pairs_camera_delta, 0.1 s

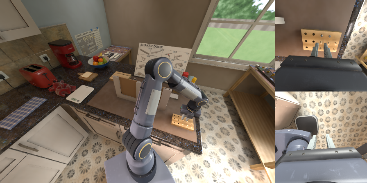R 348 534 128, -1 71 70, 42 64 -64, 32. L 342 196 665, 0 72 70, 93 25 -26, 18. Base. Head 65 45. Camera 1594, 0 -71 -70

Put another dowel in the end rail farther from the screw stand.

L: position x=-1 y=+11 z=+10 rotation rx=+0.6 ry=-0.2 rz=-0.1 | base forward=+0 left=+0 turn_left=+0.0 | head pan=-0.1 tilt=+0.0
